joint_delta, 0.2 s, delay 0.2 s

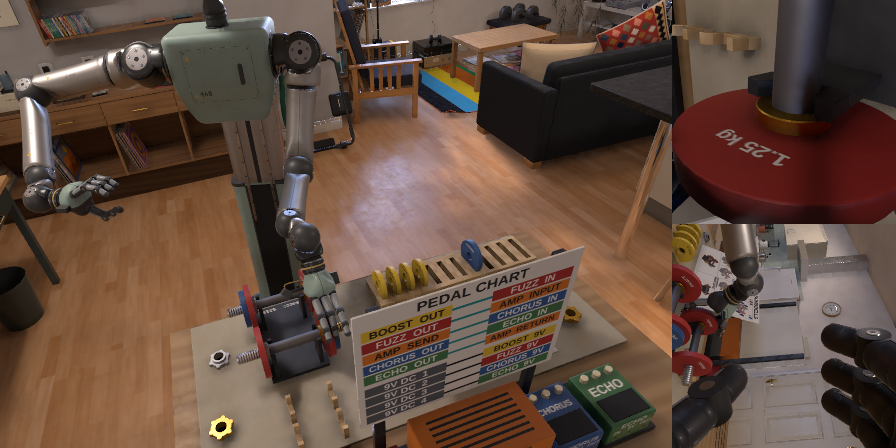R joints 36 86 -75 103 17 65 66, 440 -276 370, 18 98 4, -1 -4 100, 45, tips 0 -32 145, 23 31 146, 0 31 146, -23 31 147. L joints 18 -7 2 79 35 -56 -17, 683 284 103, 55 21 -81, -76 -28 -59, 93, tips 0 60 145, 23 -78 145, 0 -51 147, -23 -79 145. Torso joints 922. Base. Camera 1453 371 980, -81 -5 -59, -1 100 -8

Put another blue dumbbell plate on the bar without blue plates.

R500499500499500500500501t500500500i500500500m500500500 L501499498500503499500503t500502501i500500500m500498500r500500500 B500500500
